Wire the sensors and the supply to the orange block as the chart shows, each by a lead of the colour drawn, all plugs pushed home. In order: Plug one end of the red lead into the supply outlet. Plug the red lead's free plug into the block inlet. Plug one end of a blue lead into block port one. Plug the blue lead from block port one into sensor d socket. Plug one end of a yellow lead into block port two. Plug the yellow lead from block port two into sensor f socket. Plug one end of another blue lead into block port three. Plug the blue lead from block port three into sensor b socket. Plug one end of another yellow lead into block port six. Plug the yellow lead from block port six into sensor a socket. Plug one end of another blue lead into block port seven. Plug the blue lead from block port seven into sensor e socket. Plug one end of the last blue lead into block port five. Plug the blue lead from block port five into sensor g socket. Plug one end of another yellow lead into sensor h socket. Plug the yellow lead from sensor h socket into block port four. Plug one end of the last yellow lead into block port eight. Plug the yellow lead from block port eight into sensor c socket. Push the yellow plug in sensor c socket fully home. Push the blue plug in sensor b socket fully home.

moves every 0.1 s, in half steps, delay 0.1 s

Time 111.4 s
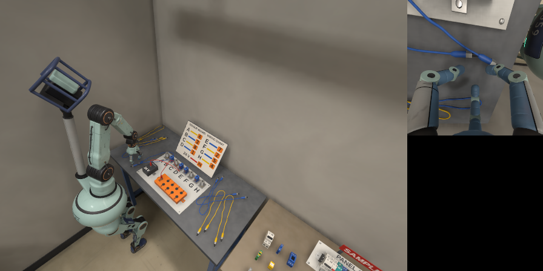C539 R386781510498600495410496456045t500469646i526516646m474515647e373647464

R500492500
hold
hold
hold
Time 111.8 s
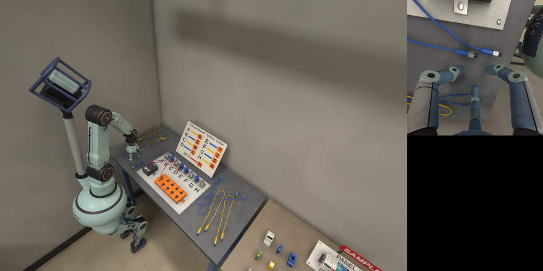C539 R386780510497600495410496456045t500469646i526516646m474515647e373647463

hold
hold
hold
hold
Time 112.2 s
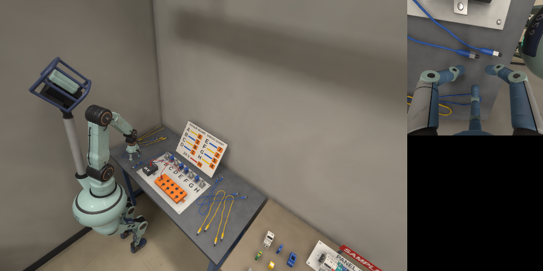C539 R386780510497600495410496456045t500469646i526516646m474515647e373647463

hold
R500478500t500501500i499499500m502499500
R502452500500504498500t500509500i496497500m504497500
R502428498493520493500m504497500
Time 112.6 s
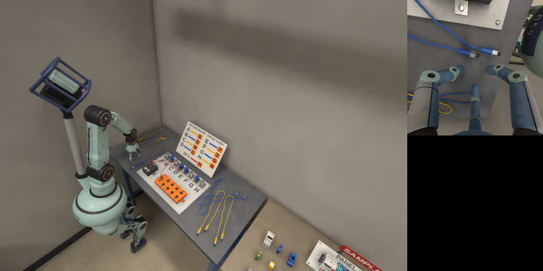C539 R386776510498600495410496456043t500470646i526515646m475515647e372647462

R502412498486540489500t500504500i496498500m505497500
R502404500481556484500t500502500i496498500m505498500
R504404501475564481500i496498500
R506420499473570481500t500507498i492495497m509495496
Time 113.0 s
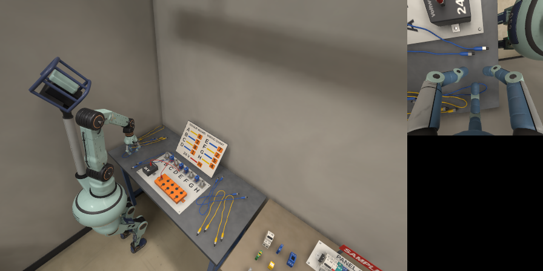C539 R387754509505598482400504494029t500478646i520512646m481511647e368644450

R511442498473574479500t500501500i498499500m501499500
R513466496472576476500t500507498i491495496m510494496
R513482496472578476500t500498502i502501502m496502502
R513494496471578478500t500497501
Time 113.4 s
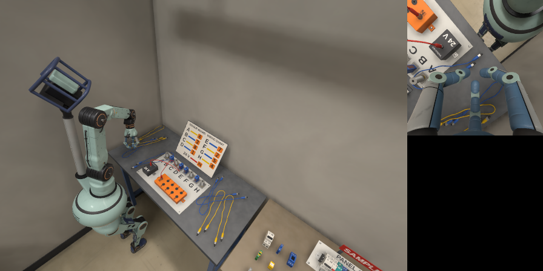C539 R389745508505593463411521540017t500483645i514508644m487508645e369645455

R513500494471578478500
R513506494472578476500
R513512494472578476500
R513526494472578476500
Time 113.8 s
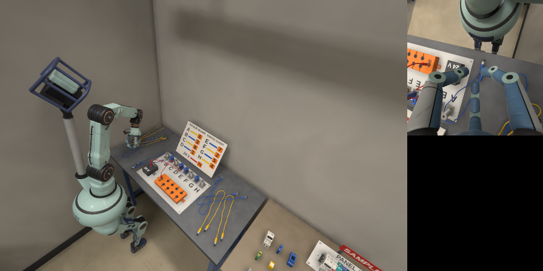C539 R392746506490582443460549578027t500478646i518510647m481511647e375650471

R513542494474576477500
R511564494474576477500
R509582494473574479500
R507592495477568480500
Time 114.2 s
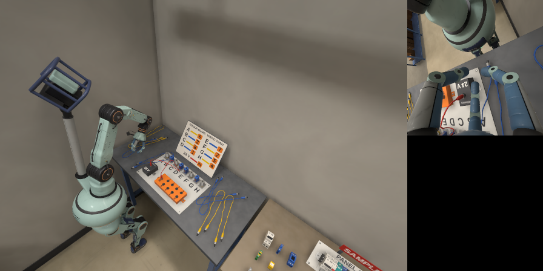C539 R394759504468573439516567572027t500478646i518510647m481511647e384657483

R505594495481562480500
R501580494488540488500
R499564494495516495500
R497546495500504498500
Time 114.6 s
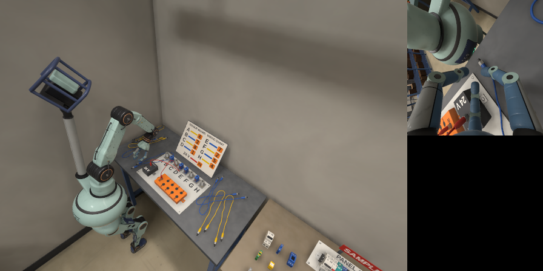C539 R394777503457570443543571556027t500478646i518510647m481511647e393666491

R496528497
R498514498
hold
hold
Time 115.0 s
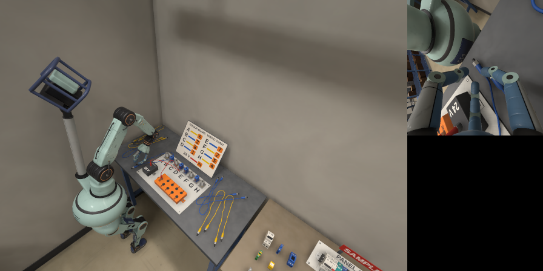C539 R394781503457571444543571556027t500478646i518510647m481511647e394667493

hold
hold
R490512486500498500500
R482526476500496500500
R485528481
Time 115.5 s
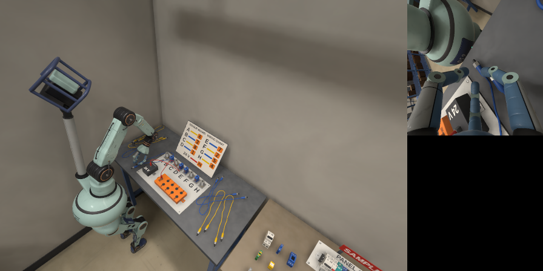C539 R392784500458571443542571557027t500478646i518510647m481511647e394667493

R492526490
R495524493
R497520495
R498514498
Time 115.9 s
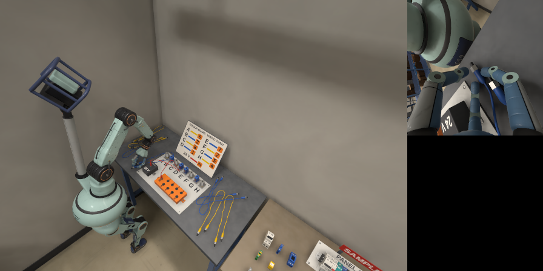C539 R390789499458571443542571557027t500478646i518510647m481511647e395670495

R498512498
Rm500501500
hold
Ri501504501m499504501
Ri502505501
Rt500497501i490497501m510497501
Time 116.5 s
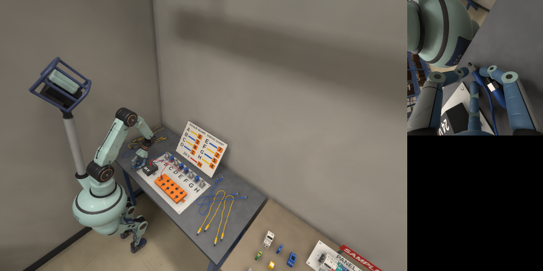C539 R390790498458571443542571557025t500478646i518508646m482508646e395670496

Rt500497500i484493494m516494495
R500504500i485494494m514495495
R500502500i489498495m510499496
Ri490501497
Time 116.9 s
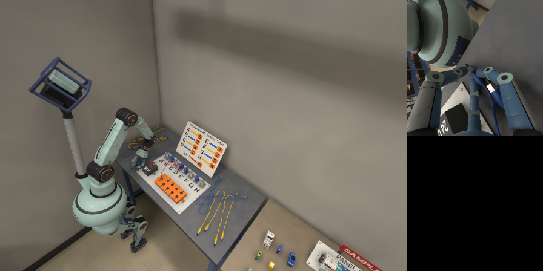C539 R390790498458571443542571557018t500475646i512503645m487505646e396670496

Rm509501497
hold
hold
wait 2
R500490500
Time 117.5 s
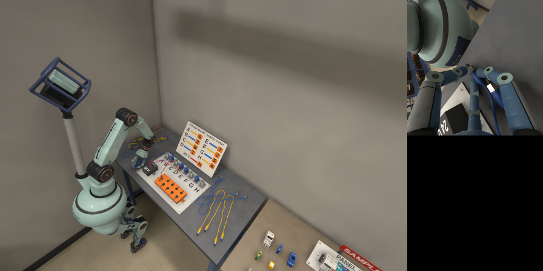C539 R390790498458571443542571557018t500475646i513504646m487505646e396670496

R500476500
R504460501
R512446502
R531426508507498495500
